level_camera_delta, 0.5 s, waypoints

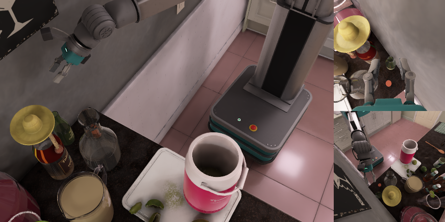R -320 652 592, -70 63 -33, -44 -1 90, 33. Camera 980, -1 82 58, 100 1 0

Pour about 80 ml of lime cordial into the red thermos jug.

R500556500499500502500
